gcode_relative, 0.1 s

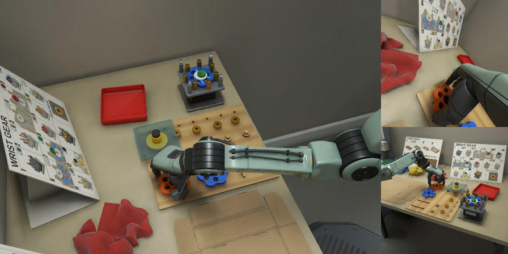R 620 277 851, 0 0 -100, 98 -22 0, 54, tips 19 8 149, 19 106 150, 8 54 76, -13 52 67. Base. Camera 263 716 1786, 34 -53 -77, -85 -52 -2

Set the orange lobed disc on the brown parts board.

G91 G1 X0.0 Y0.0 Z0.0 A0.0 B0.0 C0.0 S39.2
M100 (thumb) -1.0 -17.0 2.0
M100 (index) -2.0 17.0 1.0
